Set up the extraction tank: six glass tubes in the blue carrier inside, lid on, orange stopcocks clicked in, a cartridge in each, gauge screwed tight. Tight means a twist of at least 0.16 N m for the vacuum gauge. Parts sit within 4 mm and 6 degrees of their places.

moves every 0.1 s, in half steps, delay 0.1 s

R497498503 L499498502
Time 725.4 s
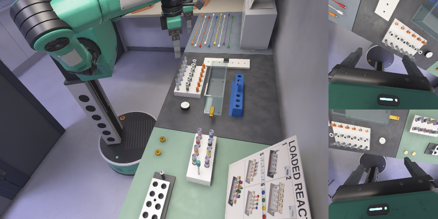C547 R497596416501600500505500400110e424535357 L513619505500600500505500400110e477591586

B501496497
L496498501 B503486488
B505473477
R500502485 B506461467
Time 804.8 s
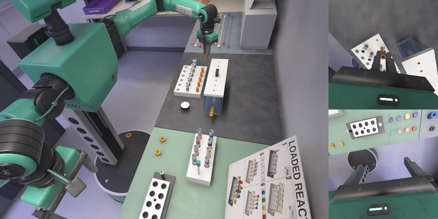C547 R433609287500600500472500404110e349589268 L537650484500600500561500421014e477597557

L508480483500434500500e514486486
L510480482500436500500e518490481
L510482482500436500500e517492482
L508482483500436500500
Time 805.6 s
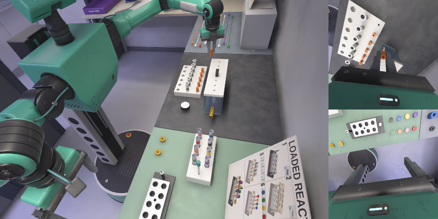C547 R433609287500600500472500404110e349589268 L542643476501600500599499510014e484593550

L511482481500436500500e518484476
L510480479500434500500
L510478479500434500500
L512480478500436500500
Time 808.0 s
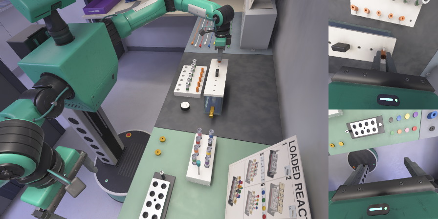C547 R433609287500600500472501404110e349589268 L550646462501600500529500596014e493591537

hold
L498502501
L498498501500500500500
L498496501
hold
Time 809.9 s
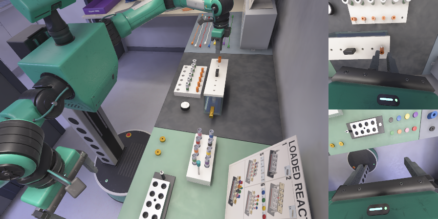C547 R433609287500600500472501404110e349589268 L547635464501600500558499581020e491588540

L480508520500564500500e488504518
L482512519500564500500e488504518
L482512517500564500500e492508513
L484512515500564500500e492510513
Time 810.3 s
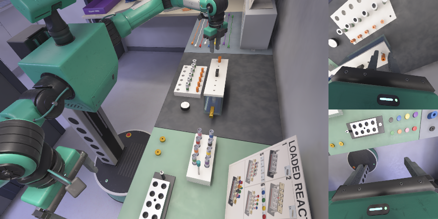C547 R433609287500600500472500404110e349589268 L543636468501600500587499549026e488589544

L484514515500566500500e490508514
L486514514500566500500
L486512514501564502500
L484512513501564502500
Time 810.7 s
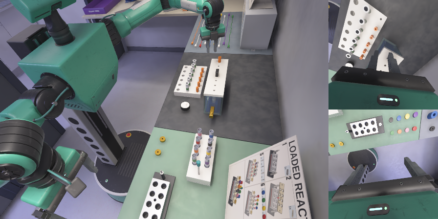C547 R433609287500600500472500404110e349589268 L540640471501600500600499494026e485591548

L486512514498564501500
L486514514498564501500
L486514514500564500500
L486514514500564500500
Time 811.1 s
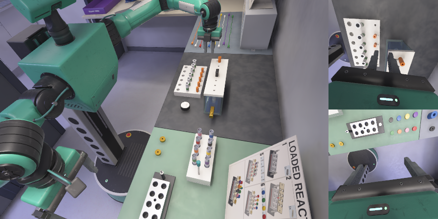C547 R433609287500600500472500404110e349589268 L537643474500600500588500453026e483593551

L484514513500566500500e489500512
L484516513500566500500
L487516513500564500500
L487520513500564500500
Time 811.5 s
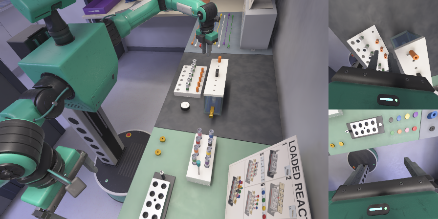C547 R433609287500600500472500404110e349589268 L534646477500600500554499416026e481594554

L486522512500564500500
L488524510500564500500
L488528510500564500500
L489534509500560500500
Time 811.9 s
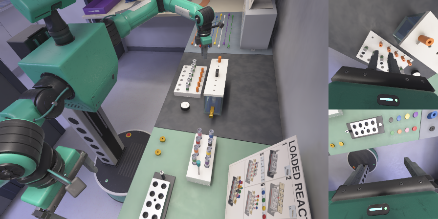C547 R433609287500600500472500404110e349589268 L532651479500600500507500400026e478597556

L491540508500550500500
L493542507500528500500e497504502
L494536506500510500500e502506499
L497518502e500506500
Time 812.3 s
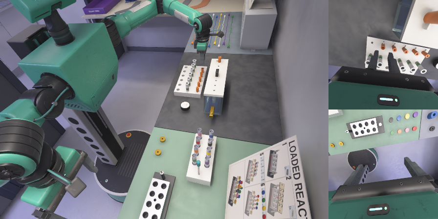C547 R433609287500600500472500404110e349589268 L530660481500600500472500404026e477599558

hold
hold
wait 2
L500498500
hold
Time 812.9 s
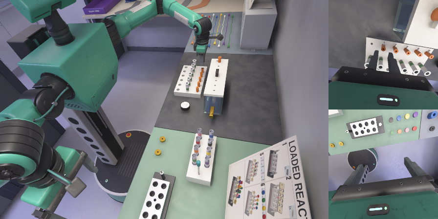C547 R433609287500600500472500404110e349589268 L530663481500600500471500404026e477600558

hold
hold
L498514501
L497528499
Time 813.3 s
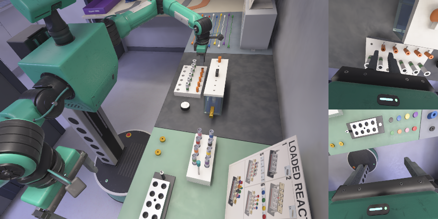C547 R433609287500600500472500404110e349589268 L530663481500600500471500404026e477600558

L497540499
L498544501
L499536503
L498522501500500500474
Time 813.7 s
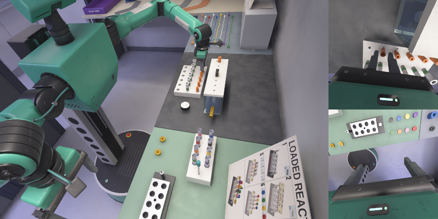C547 R433609287500600500472500404110e349589268 L530672481500600500471500404026e478603557

L498510501
hold
hold
L498500501
L498486501
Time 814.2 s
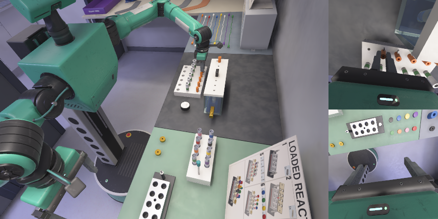C547 R433609287500600500472501404110e349589268 L530674481500600500471500404014e478604557

L498466501
L498436501
L497414499500496500500
L499412498500486500500e502468496
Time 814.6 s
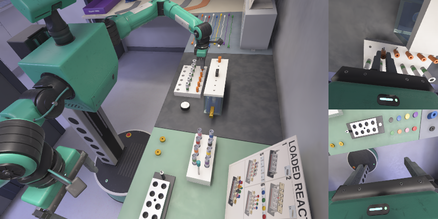C547 R433609287500600500472500404110e349589268 L530667481500600500471500404014e477602557

L501424494500474500500
L506444491500458500500
L507462488500442500500
L507472488500436500500
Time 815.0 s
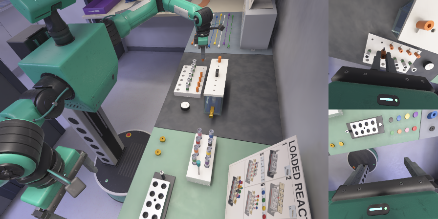C547 R433609287500600500472500404110e349589268 L531650479500600500491500400014e478596557

L508476487500436500500
L507480486500438500500
L507482486500438500500
L509484485499436498500e515490483
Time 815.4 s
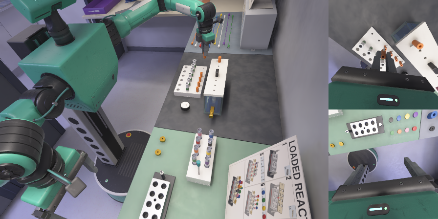C547 R433609287500600500472500404110e349589268 L533645476500600500545500410014e481595553

L509488485499436498500e513486484
L509490485500436500500
L509488485500436500500
L509490485500436500500
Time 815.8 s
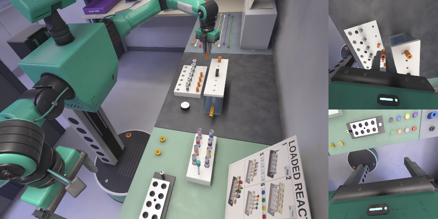C547 R433609287500600500472500404110e349589268 L535642472500600500578500438014e484593550

L508492483499436498500
L508494483499436498500
L511494483500436500500
L511494483500436500500e514490481
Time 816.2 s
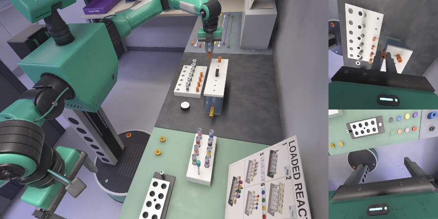C547 R433609287500600500472500404110e349589268 L538641468501600500599499483014e486592547

L511494483500436500500e512488482
L510492482499436498500e512492482
L510494482499436498500e515494478
L511494483500436500500
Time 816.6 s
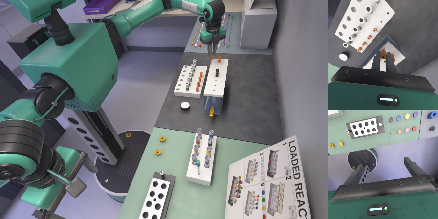C547 R433609287500600500472500404110e349589268 L540640464500600500595500532014e489590543

L511494481500438500500
L512494478500438500500
L513494477500436500500
L513496477499438498500
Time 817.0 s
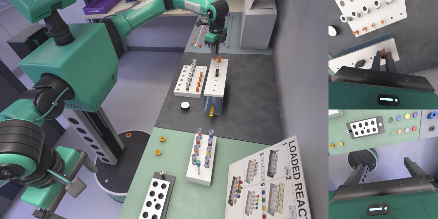C547 R433609287500600500472500404110e349589268 L544639459500600500564500577014e493589537

L515498476499442498500
L511504481500458500500
L508508487500478500500
L504506495499490498500
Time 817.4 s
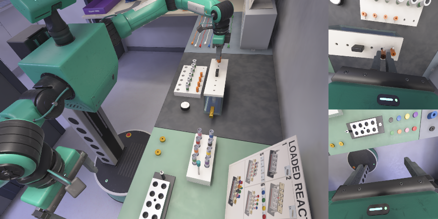C547 R433609287500600500472500404110e349589268 L547639453500600500531500595014e496589532

hold
hold
hold
hold
